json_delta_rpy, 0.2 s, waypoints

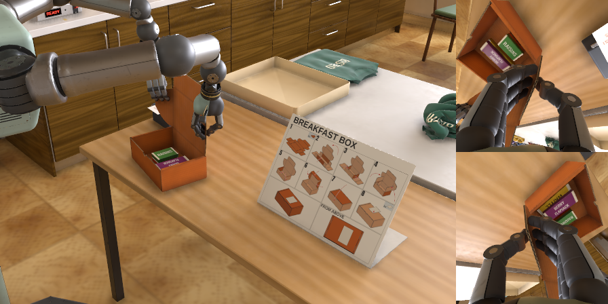R 615 -98 196, 1 26 -97, -80 58 15, 0, tips 0 -9 144, 23 3 145, 0 7 146, -23 10 147. L 605 205 199, 3 -29 -95, 65 73 -20, 0, tips 0 10 144, 23 -1 144, 0 -5 146, -23 -11 147. Base. Camera -99 -1433 1011, 44 74 -51, 86 -51 0

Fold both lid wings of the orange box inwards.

{"right": {"position": {"x": -8.8, "y": 3.6, "z": -0.6}, "rotation": {"roll": 2.3, "pitch": 2.8, "yaw": -12.9}, "thumb": {"thumb_x": 0.0, "thumb_y": 18.3, "thumb_z": -9.9}, "index": {"index_x": 0.0, "index_y": -6.9, "index_z": -3.3}, "middle": {"middle_x": 0.0, "middle_y": -9.1, "middle_z": -4.1}, "ring": {"ring_x": 0.0, "ring_y": -14.3, "ring_z": -6.7}}, "left": {"position": {"x": -9.1, "y": -7.5, "z": -0.8}, "rotation": {"roll": -2.6, "pitch": 3.3, "yaw": 12.4}, "thumb": {"thumb_x": 0.0, "thumb_y": -18.5, "thumb_z": -9.6}, "index": {"index_x": 0.0, "index_y": 3.9, "index_z": -2.1}, "middle": {"middle_x": 0.0, "middle_y": 11.1, "middle_z": -5.0}, "ring": {"ring_x": 0.0, "ring_y": 15.3, "ring_z": -7.2}}}
